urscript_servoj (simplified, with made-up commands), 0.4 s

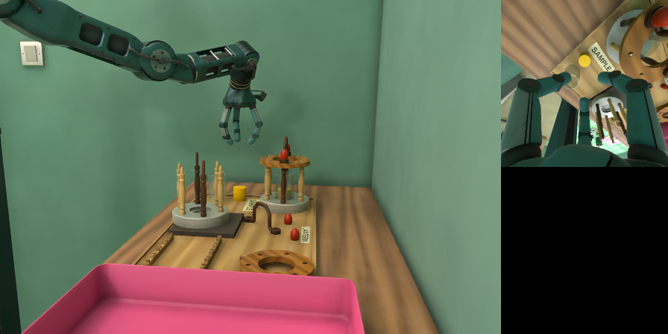R joints -57 63 38 35 -83 116, 360 550 194, 1 0 -100, 54 -84 1, 49, tips 0 -33 152, 29 16 153, -28 16 152. Torso joints 696. Base. Camera 849 -670 387, -34 92 -21, 94 35 1
servoj([-0.9989, 1.1033, 0.6649, 0.6194, -1.4558, 2.0287])
rq_move(170)
set_thumb([0.000, -0.033, 0.152])
set_index([0.029, 0.016, 0.153])
set_middle([-0.028, 0.016, 0.152])
set_torso([0.696])
set_base([0.000, 0.000, 0.0000])

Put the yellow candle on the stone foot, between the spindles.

servoj([-0.9992, 1.1082, 0.6801, 0.6176, -1.4723, 2.0408])
rq_move(171)
set_index([0.028, 0.016, 0.152])
set_middle([-0.029, 0.017, 0.152])
set_torso([0.648])
set_base([0.000, 0.000, 0.0001])
